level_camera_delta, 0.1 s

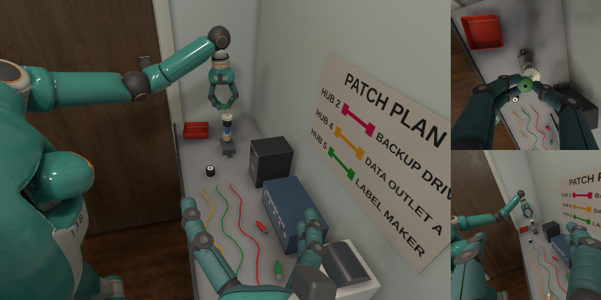R 31 245 182, -4 7 100, 97 25 2, 126, tips 0 -75 146, 12 74 147, -12 74 147. L -6 442 836, 5 100 5, 99 -5 -11, 16, tips 0 18 145, 12 -15 146, -12 -15 146. Base. Camera 1411, 0 62 79, 100 0 0

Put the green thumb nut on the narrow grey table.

R500500500500500500500 L467514500507514493485t500478490i500515493m500516493 B500500500
